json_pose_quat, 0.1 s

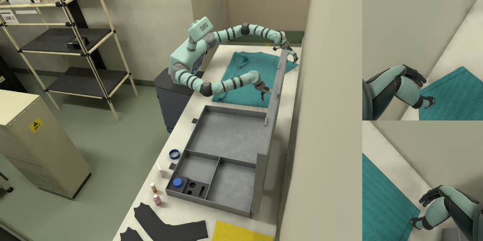R 738 -145 49, -5 -1 -100, 99 16 -5, 38, tips 12 14 104, 18 65 105, 4 65 105. L 759 331 49, 4 0 -100, -99 11 -4, 36, tips 13 -15 105, 18 -63 105, 3 -63 105. Base. Camera 1085 -1440 1173, -47 56 -68, 85 51 -17
{"right": {"position": [0.738, -0.145, 0.049], "rotation": [0.017, -0.650, -0.760, 0.018], "gripper": 0.038, "thumb": [0.012, 0.014, 0.104], "index": [0.018, 0.065, 0.105], "middle": [0.004, 0.065, 0.105]}, "left": {"position": [0.759, 0.331, 0.049], "rotation": [0.015, -0.667, 0.745, -0.013], "gripper": 0.036, "thumb": [0.013, -0.015, 0.105], "index": [0.018, -0.063, 0.105], "middle": [0.003, -0.063, 0.105]}, "base": [0.000, 0.000, 0.000]}

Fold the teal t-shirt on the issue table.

{"right": {"position": [0.746, -0.145, 0.037], "rotation": [0.013, -0.650, -0.760, 0.014], "gripper": 0.039}, "left": {"position": [0.768, 0.332, 0.039], "rotation": [0.020, -0.668, 0.744, -0.016], "thumb": [0.012, -0.015, 0.105], "index": [0.018, -0.064, 0.105]}}
